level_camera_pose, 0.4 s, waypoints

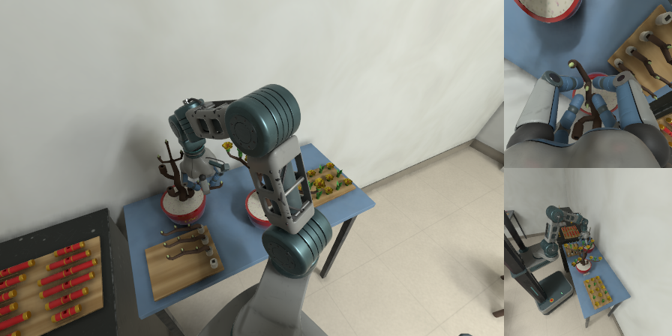R -159 610 551, 2 99 10, -94 5 -33, 28, tips 0 -24 156, 24 0 157, 0 24 157, -24 0 157. Base. Head -45 44. Camera 788, 0 69 72, 100 0 0
R460652388502599510406505467028t500500500i500500500m500500500r500500500 B500500500 E500500

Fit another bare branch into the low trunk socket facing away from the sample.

R459640384502600510401503484031t500499501i501500500m500501501r499500501
